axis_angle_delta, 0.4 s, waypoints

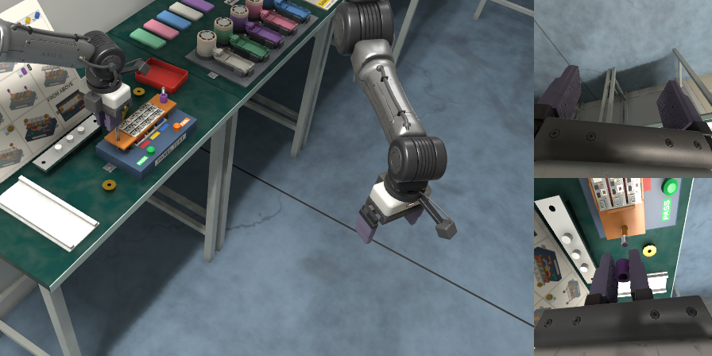R -7 -250 137, 0 0 -100, 86 51 0, 17. L 512 105 212, 0 0 -100, 0 -100 0, 94. Base. Camera 906 -474 1022, -53 39 -75, 48 87 12

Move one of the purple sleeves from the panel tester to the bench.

right position: 1.6 -5.4 -7.0; rotation: 0.55 -0.64 0.54 0.1; gripper: 0.8
left position: 0.0 0.0 0.0
base: 0.0 0.0 0.0
